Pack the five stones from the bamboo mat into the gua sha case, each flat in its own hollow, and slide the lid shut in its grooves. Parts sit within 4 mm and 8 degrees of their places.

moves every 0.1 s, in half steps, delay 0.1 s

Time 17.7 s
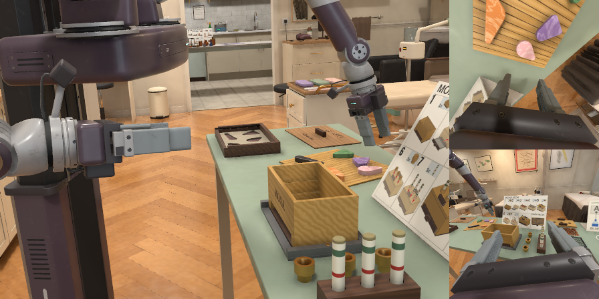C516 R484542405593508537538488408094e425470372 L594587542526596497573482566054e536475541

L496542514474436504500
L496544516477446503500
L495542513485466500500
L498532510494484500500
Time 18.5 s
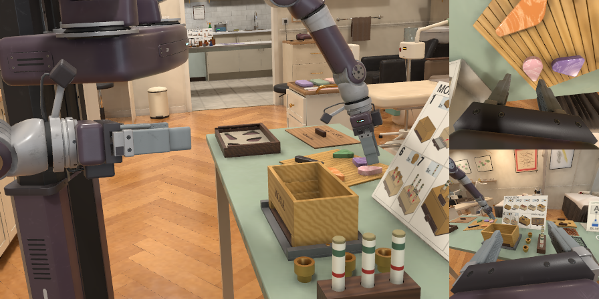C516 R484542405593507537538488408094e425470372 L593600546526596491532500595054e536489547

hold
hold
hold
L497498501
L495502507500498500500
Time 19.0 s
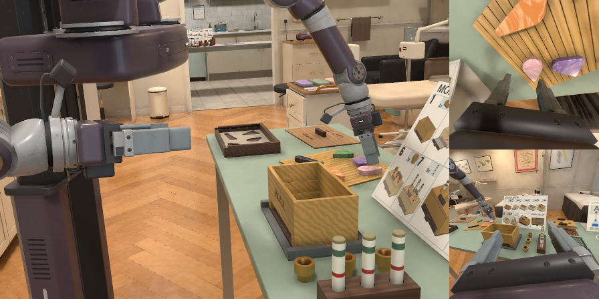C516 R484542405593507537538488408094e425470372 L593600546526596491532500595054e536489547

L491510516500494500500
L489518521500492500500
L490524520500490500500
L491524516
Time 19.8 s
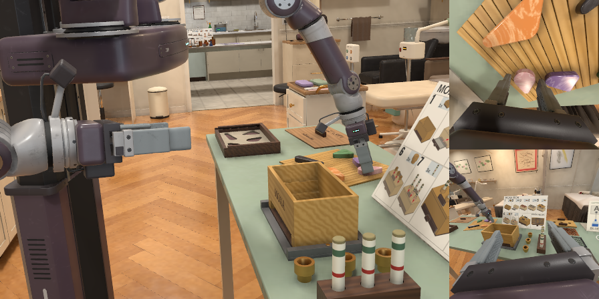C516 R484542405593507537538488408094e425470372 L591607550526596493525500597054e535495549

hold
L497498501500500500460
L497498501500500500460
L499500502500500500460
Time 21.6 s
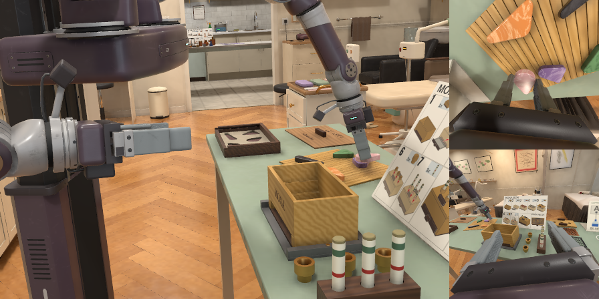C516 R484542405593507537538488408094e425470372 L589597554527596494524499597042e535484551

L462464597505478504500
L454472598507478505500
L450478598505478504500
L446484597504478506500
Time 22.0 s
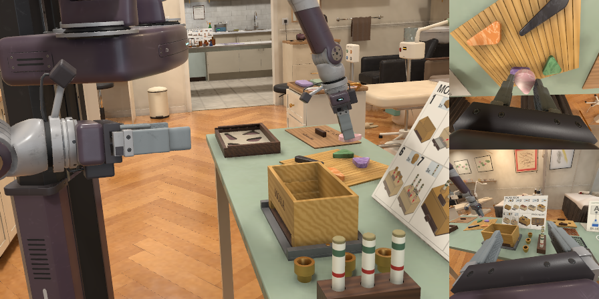C516 R484542405593507537538488408094e425470372 L581589574524597501509496600042e532474561

L443490593502478505500
L440494592503478503500
L436500590502478501500
L434502589502478501500
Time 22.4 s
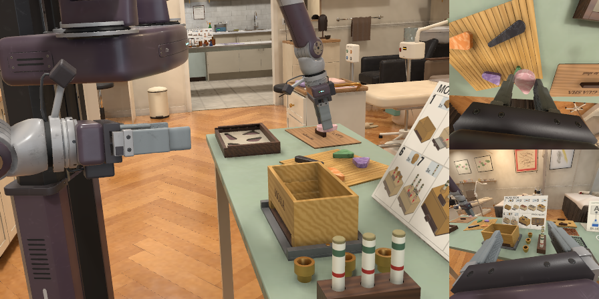C516 R484542405593507537538488408094e425470372 L569587594521598506493495600042e526470573

L430504588500478500500
L429508585498478499500
L429512581498478499500
L426514577499478497500
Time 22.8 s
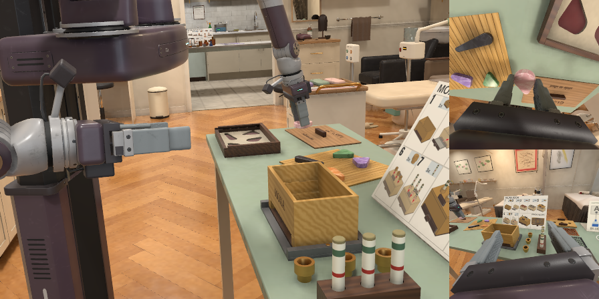C516 R484542405593507537538488408094e425470372 L555588613520598509477496597042e517471585

L429514576500480496500
L427518576498480495500
L425520570498478495500
L426520569500480494500
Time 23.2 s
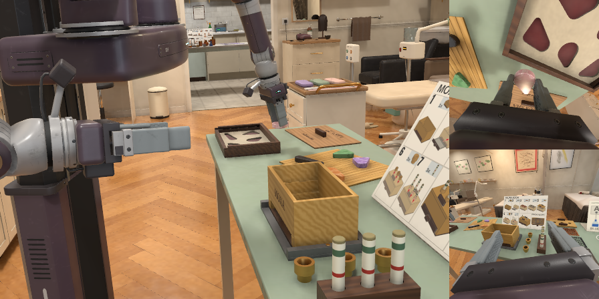C516 R484541405593507537538488408094e425470372 L539592629522597510462499592042e505476595

L431522562500484494500
L439522552502488496500
L455516540
L469510526504498502500
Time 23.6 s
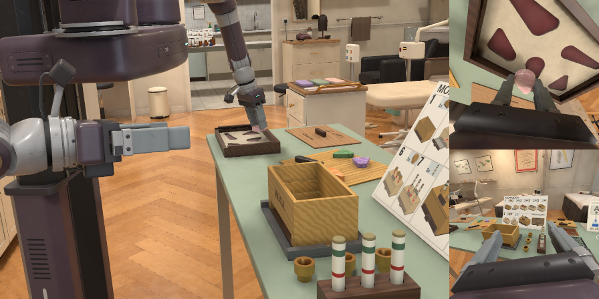C516 R484541405593507537538488408094e425470372 L524597643525596512451502587042e493483602

L484506513
hold
hold
hold
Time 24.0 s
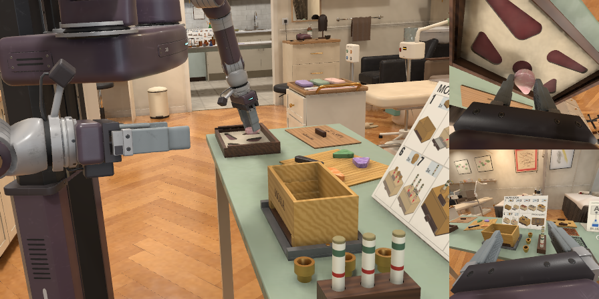C516 R484541405593507537538488408094e425470372 L520599647524596514450500586042e491485603

hold
L503506497
L505514493500498500500
L505520493
L505522493
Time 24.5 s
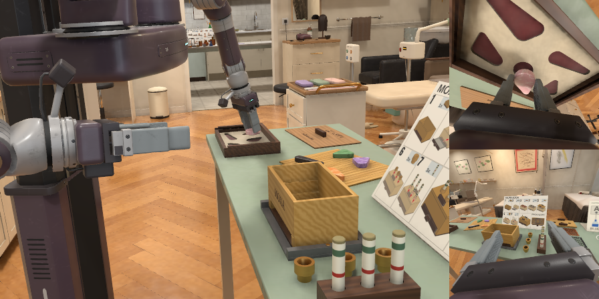C516 R484541405593507537538488408094e425470372 L521600646524596514449500586042e491487603

L503518497500500500500
L501516498
L500512500
L500508500500500500500
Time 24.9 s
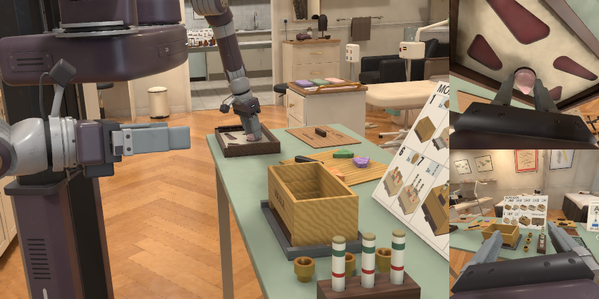C516 R484541405593507537538488408094e425470372 L521605645523596513449500586042e492491603

L500504500
L500502500500500500510
hold
hold
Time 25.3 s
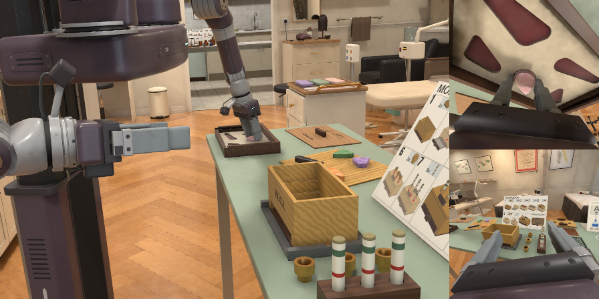C516 R484541405593507537538488408094e425470372 L521607645523596513449500586052e492493603

hold
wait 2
L501476498
L502454494500502500500
L512448477499508502500
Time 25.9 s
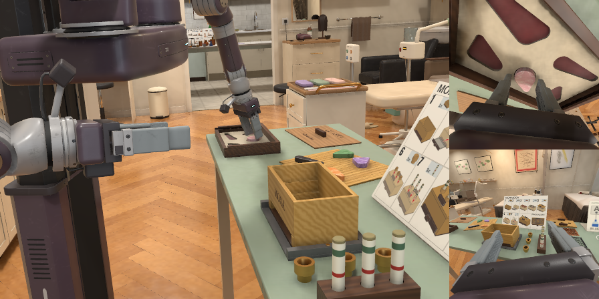C516 R484541405593507537538487408094e425470372 L521603645524596514449500586052e492491603

L526452454500518504486
L539462434502536510500
L546474417501554513500
L551484411501560513500
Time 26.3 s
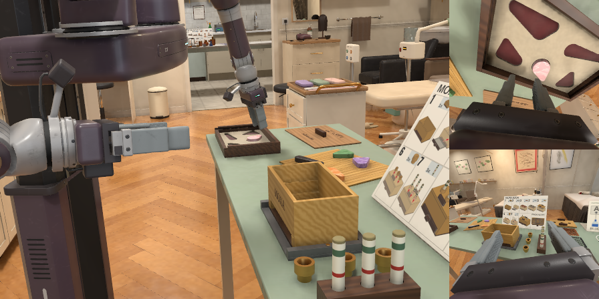C516 R484541405593507537538488408094e425470372 L528594634521597510468497595038e496479599

L551492409501560509500
L550500408498560504500
L550504408497560501500
L550508406494562498500
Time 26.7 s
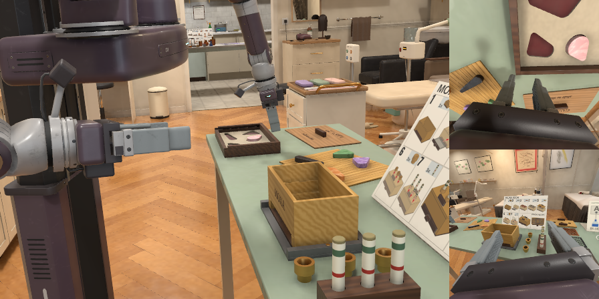C516 R484542405593507537538488408094e425470372 L538593614518598502514496599038e505475589

L549512404492562494500
L549516404491562490500
L548516407488560486500
L543518414488552488500
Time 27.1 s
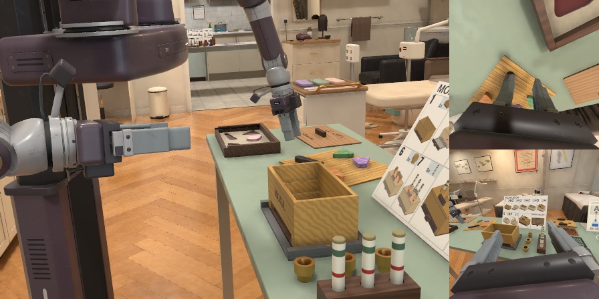C516 R484542405593507537538488408094e425470372 L549596593520597488557499582038e510478579

L534518423489542489500
L527514442492526492500
L516510461494512498500
L508506482
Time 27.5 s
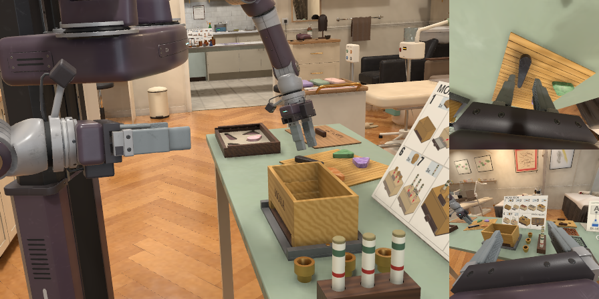C516 R484542405593507537538488408094e425470372 L556599578521595476576500565038e513485573

hold
hold
hold
hold
L500508500
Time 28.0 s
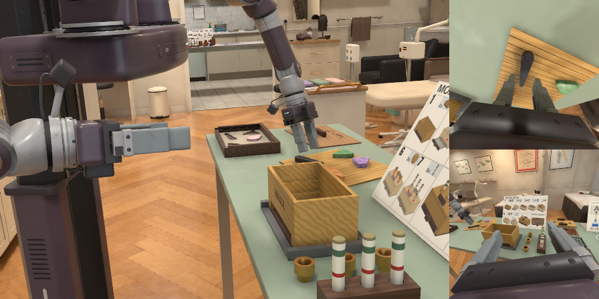C516 R484542405593507537538488408094e425470372 L557600577521595475577500564038e514486572

L499516497
L501520498498500499500
L500522500
L497520501
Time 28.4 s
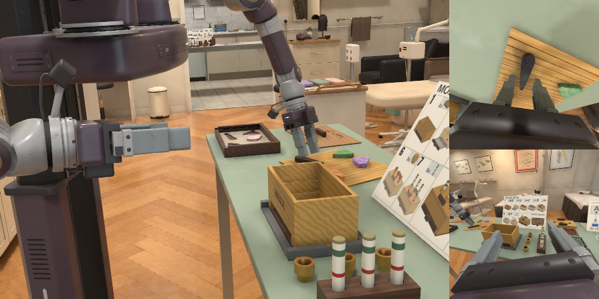C516 R484542405593507537538488408094e425470372 L557604576521594474577501564038e514489572

L499514502
L500508500
L500504500
hold
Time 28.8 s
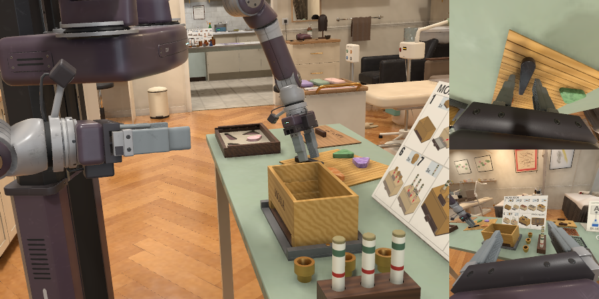C516 R484542405593507537538488408094e425470372 L556607576521594474577501564038e514493572

hold
L499500502500500500462
hold
hold
hold
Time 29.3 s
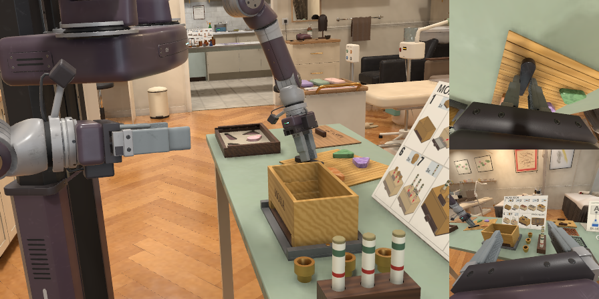C516 R484542405593507537538488408094e425470372 L556607576521594474577501564021e514493572

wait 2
L500482500
L498462504
L492448518501490503500
L484440539500478504500
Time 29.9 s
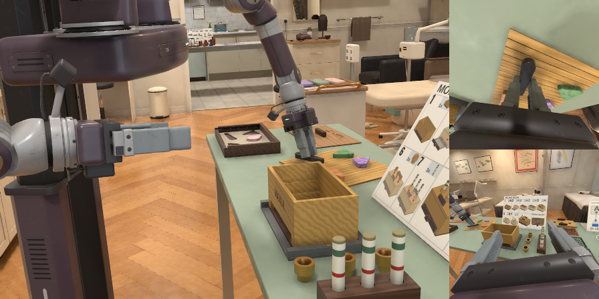C516 R484542405593507537538488408094e425470372 L557603577521594475577500564021e514489572

L477438560501454507500
L472444577504432510500
L468452586503424512500
L466460590502420510500
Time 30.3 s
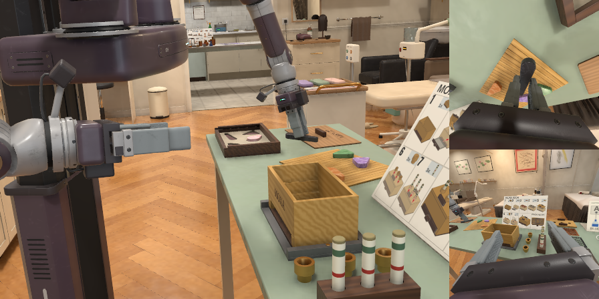C516 R484542405593507537538488408094e425470372 L552590589524596484551502586021e510475576

L466470592503420508500
L463476593503420508500
L459486591504420506500
L458496591505420504500
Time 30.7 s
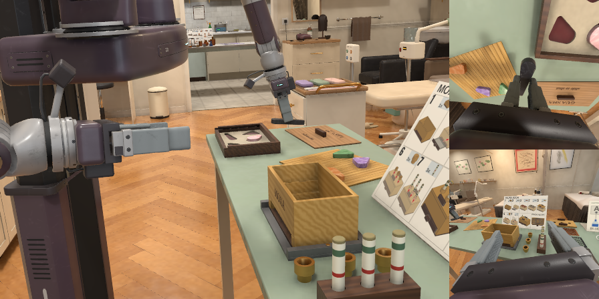C516 R484542405593507537538488408094e425470372 L545583609522598500492502600021e507467584

L451504590503420503500
L446510586504420502500
L446516577504424500500
L448518567504432500500
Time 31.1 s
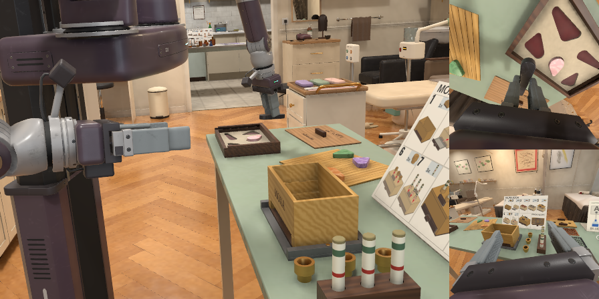C516 R484541405593507537538488408094e425470372 L534584629515598514437499577021e506465595

L442520565507432499500
L437524567510426498500
L432526569510422498500
L428528567510420496500
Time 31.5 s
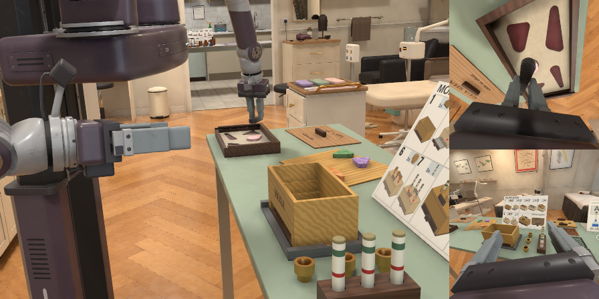C516 R484541405593507537538488408094e425470372 L522589643506597524406498534021e501472600

L428530563510426496500
L430530557510440498500
L442524545507460499500
L459516530504480500500
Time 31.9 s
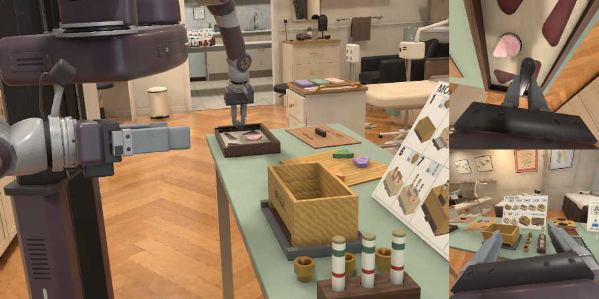C516 R484541405593507537538488408094e425470372 L507596657494595530402500480021e492485602

L475508518504492502500
L489502506
hold
hold
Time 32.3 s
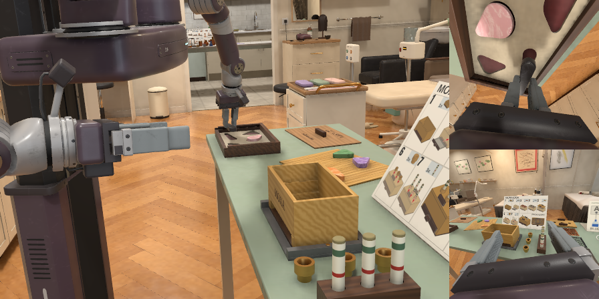C516 R484541405593507537538487408094e425470372 L500598661491595531404500471021e489490603

hold
L500508500
L500516500497500501500
L500520500
